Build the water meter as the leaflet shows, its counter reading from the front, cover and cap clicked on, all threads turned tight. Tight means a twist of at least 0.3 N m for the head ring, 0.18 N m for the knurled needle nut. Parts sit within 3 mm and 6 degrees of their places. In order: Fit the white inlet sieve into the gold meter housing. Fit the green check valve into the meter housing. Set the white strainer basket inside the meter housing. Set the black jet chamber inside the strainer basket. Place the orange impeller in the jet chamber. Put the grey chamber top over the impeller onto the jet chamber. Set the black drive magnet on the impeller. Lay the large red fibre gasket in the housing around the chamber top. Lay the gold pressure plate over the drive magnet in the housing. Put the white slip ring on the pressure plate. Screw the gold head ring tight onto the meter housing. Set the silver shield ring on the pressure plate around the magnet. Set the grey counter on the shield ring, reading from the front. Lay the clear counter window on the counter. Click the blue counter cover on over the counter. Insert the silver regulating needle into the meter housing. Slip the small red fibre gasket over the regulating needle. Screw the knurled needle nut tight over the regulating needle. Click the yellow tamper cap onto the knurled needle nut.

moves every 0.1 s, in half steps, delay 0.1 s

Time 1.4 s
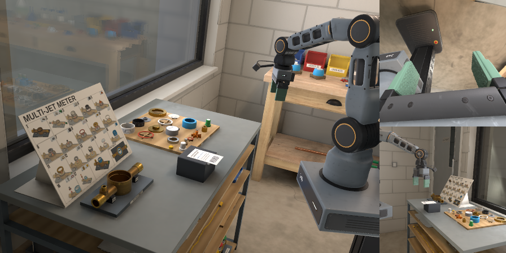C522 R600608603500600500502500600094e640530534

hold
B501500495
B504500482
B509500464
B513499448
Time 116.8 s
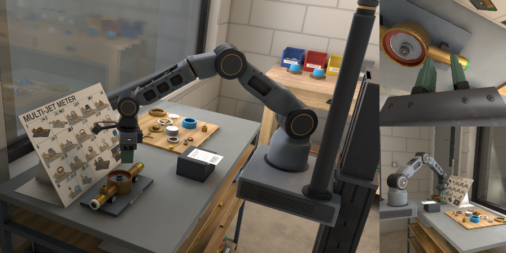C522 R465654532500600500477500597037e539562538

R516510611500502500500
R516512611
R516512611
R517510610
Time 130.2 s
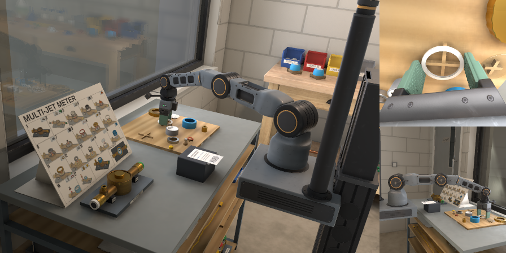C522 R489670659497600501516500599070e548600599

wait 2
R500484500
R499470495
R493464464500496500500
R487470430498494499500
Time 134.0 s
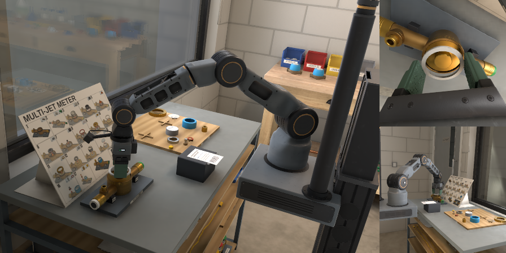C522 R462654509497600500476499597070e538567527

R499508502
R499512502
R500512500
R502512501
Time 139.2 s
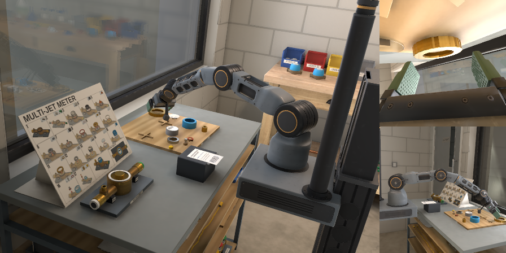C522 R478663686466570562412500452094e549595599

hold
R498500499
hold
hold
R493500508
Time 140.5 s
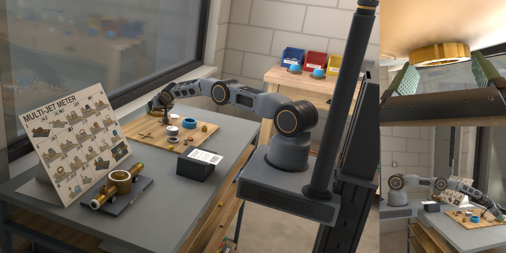C522 R476668690465570563413500451094e549608600

R500498500500498500491
hold
hold
R500500500
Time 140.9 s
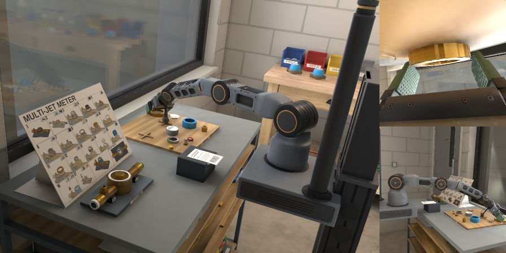C522 R476668690465570562413500451090e549607600

hold
hold
R500500500500500500494
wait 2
R500484500
R500468496
R500452472502502501500
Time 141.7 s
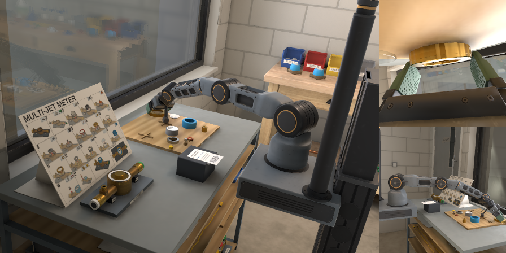C522 R476666690465570562413500451090e549604600

R503452444
R504466414
R507488397
R506502390498502499500
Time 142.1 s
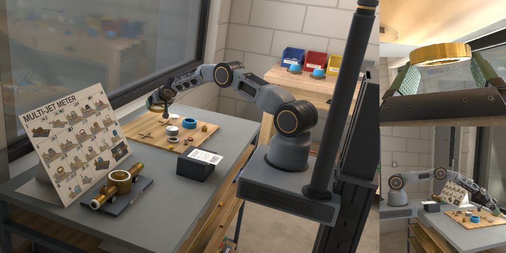C522 R476658677465569563413500451090e548581593

R506502390
R508502391
R506502390500502500500
R506502390
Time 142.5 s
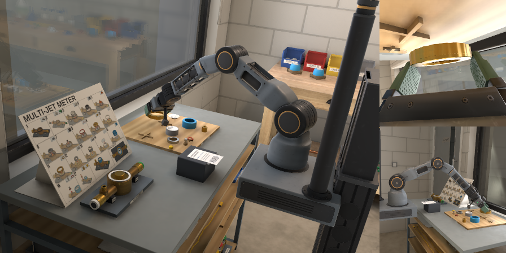C522 R477659654466570563412500452090e547568582

R505502392
R505502392500502500500
R505502392
R505502392501502498500
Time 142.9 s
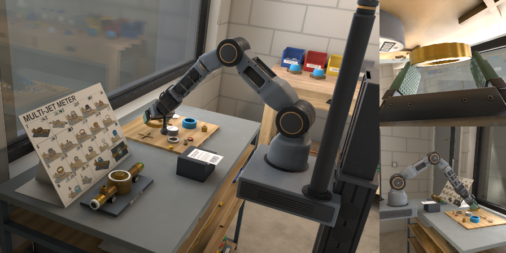C522 R478659630466570563412500453090e546561571

R507502393
R505502392500502500500
R505500392
R505502392500502500500
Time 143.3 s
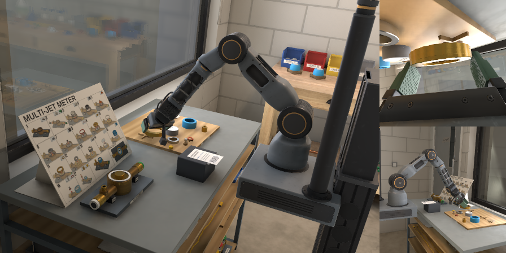C522 R479659607467570564411500454090e546556559

R503502395
R504506403500502500500
R504508417
R503518444
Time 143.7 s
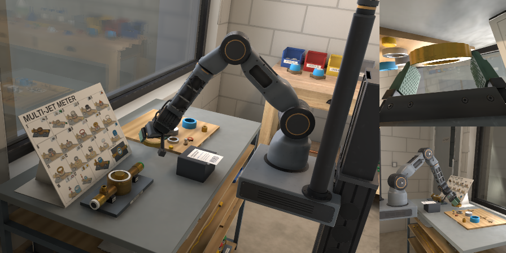C522 R480660586468570564411500455090e545555548

R501526470
R499532490
R499532497
R500532500
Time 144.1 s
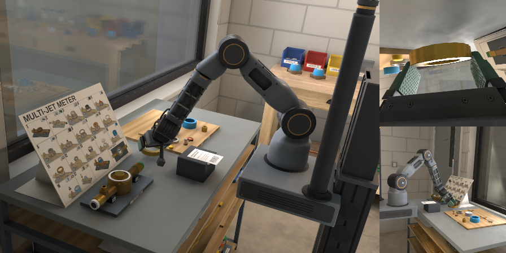C522 R480666580468570564411500455090e541559546

R500526500
R503514499
hold
R500500500
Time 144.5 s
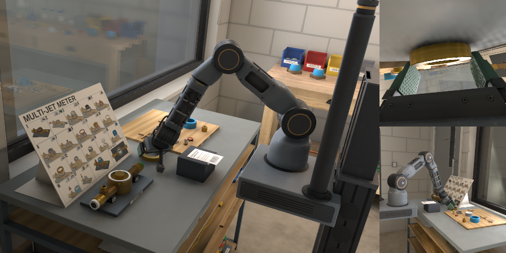C522 R481671580468570564411500455090e539562546

hold
R500500500500500500510
hold
hold
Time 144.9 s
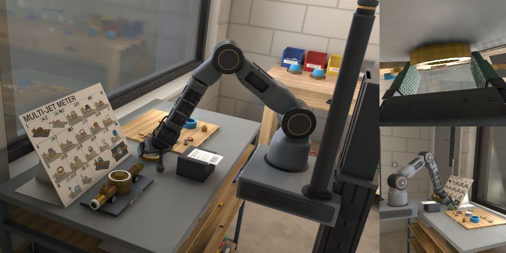C522 R480671580468570564411500455090e539562546

hold
R500498500
R500486500
R501472503498502499500
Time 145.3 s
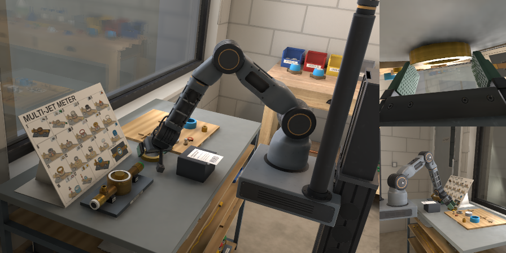C522 R480670580468570564411500455094e540561546

R500474504489504496500
R500484507479504492500
R499496506471506490500
R501502503467508490500
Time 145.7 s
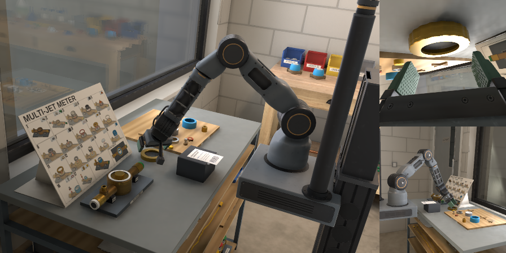C522 R481666581473579555409499458094e543557549

R500504500465508489500
R502504501466508487500
R501504503466508487500
R501506503466508487500
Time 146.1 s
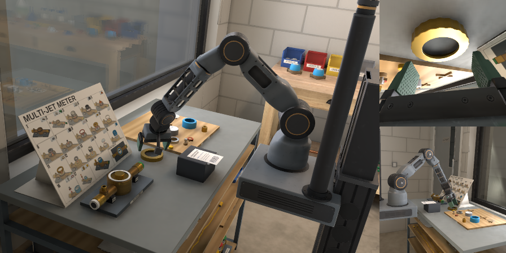C522 R481667581484592535407497465094e544556554

R501506503466508487500
R499506502467508485500
R500506500467508485500
R500506500469508486500
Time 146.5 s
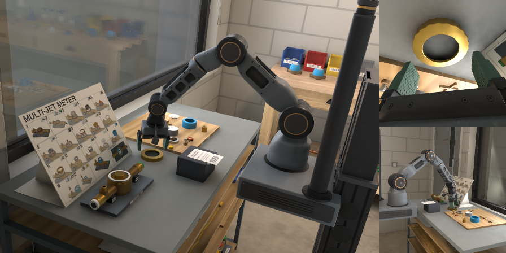C522 R481668582495599512404499471094e543560559

R502502501476506490500
R500502500485504494500
R500500500493502496500
R500500500
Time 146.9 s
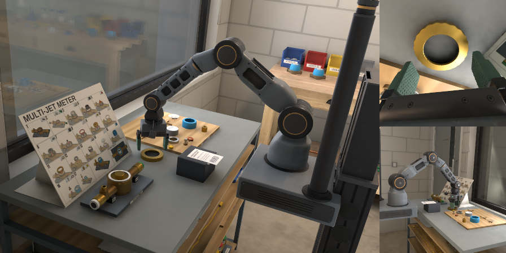C522 R481668582500600500403500475094e542562563

hold
hold
R503504488
R506508478
R506516478
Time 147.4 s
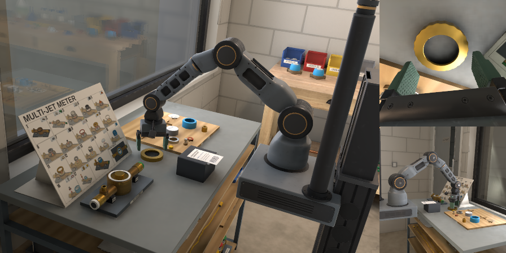C522 R481669581500600500403500475094e542562562

R502524485
R501528494
R501522498
R500512500
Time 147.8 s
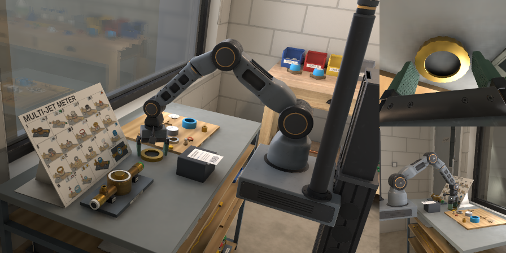C522 R482674578501600500403501475094e540564561

R500504500
hold
R500500500500500500483
R500500500
hold
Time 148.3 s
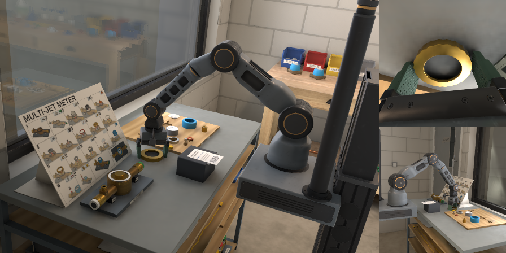C522 R482675578501600500403500475094e540565561

hold
hold
hold
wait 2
R500484500
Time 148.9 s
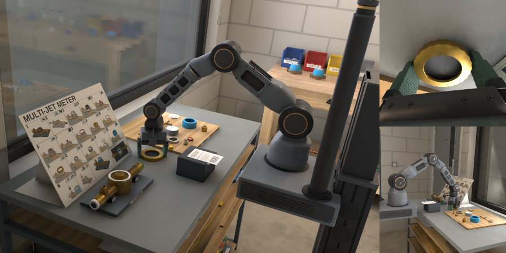C522 R482675578501600500403501475089e540565561

R499466497
R493448477
R486440453
R479448425
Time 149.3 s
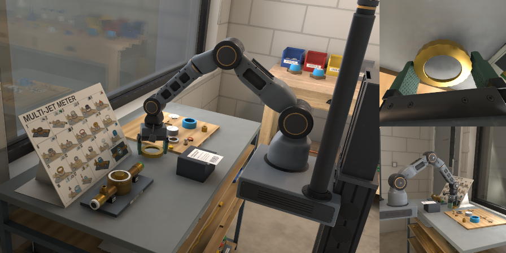C522 R481667575500600500403500475089e543560558

R476462410
R472470401
R472472401500502500500
R472474401
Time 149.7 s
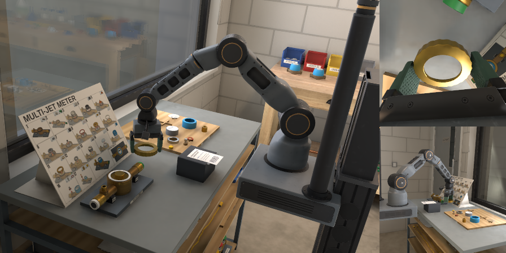C522 R475659555501600500403501475089e543558548

R474474402
R472472401
R472472401
R472472401
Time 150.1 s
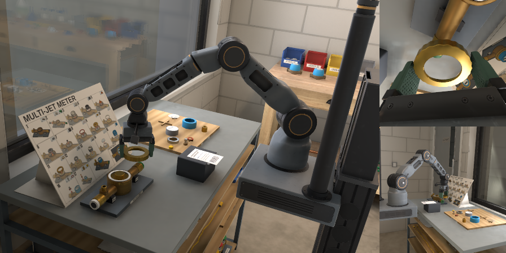C522 R468653532501600501403501476089e541560538

R473476403
R474488409
R477502417
R485518447
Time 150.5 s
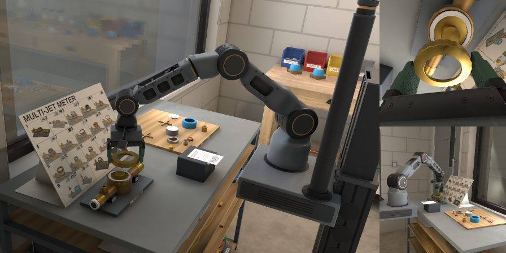C522 R463650512501600501403501476089e538566529

R494526478
R499520497
hold
hold
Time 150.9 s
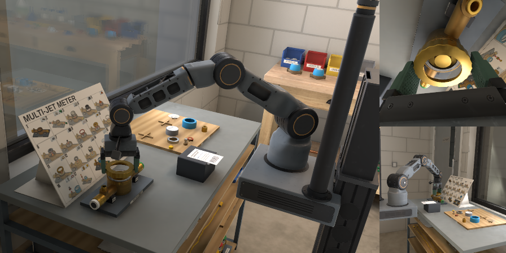C522 R462655509501600500403501476089e537569527

hold
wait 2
R500502500
R500508500
R500510500
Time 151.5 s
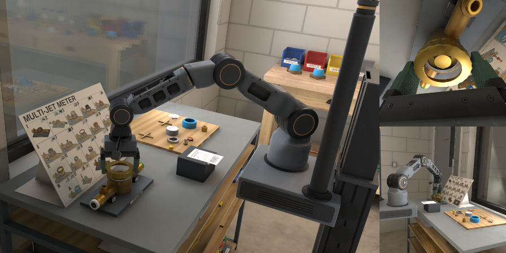C522 R462655509500600500403501476089e537569527

R502510501
R502510501
R502510501
R500510500
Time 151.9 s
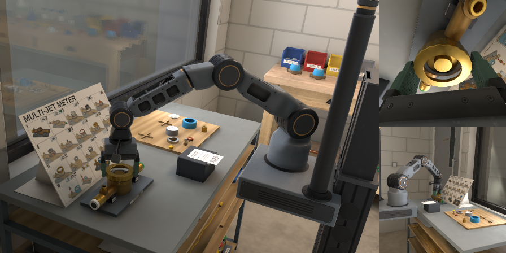C522 R462658509500600500403501476089e536570527

R500510500
R500508500
hold
hold
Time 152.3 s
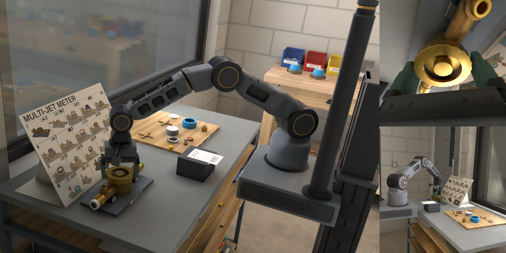C522 R462659509501600500403501476089e536571527

R500502500500546500505
R500502500500592500500
R500502500500610500500
R500502500500610500500
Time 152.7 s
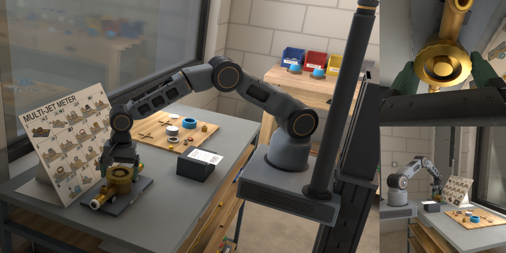C522 R462659509501600500402501518089e536571527

R500502500500610500500
R500502500500610500500
R500502500500610500500
R500502500500610500500
